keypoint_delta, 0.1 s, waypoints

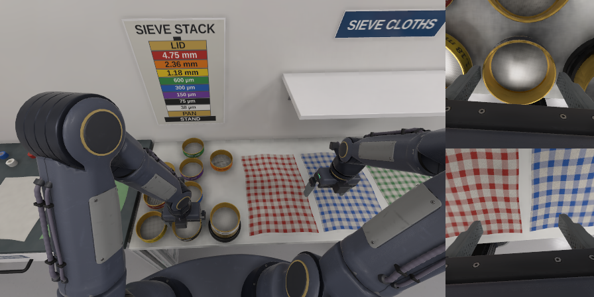R 347 619 322, 0 100 0, 100 0 3, 110. L -128 708 249, 0 100 0, 100 0 3, 110. Base. Head -6 50. Camera 751, 0 77 64, 100 0 0

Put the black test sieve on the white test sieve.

R500499500 L500516499500500503500500501
